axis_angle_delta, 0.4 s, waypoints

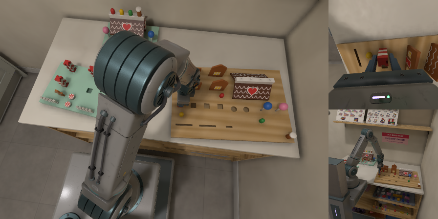R 458 -185 70, 0 0 -100, 100 8 0, 35. Base. Camera 144 -149 797, 34 5 -94, 13 -99 0

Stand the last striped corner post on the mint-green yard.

position: 0.0 0.0 0.4; gripper: 0.0
base: 0.0 0.0 0.0
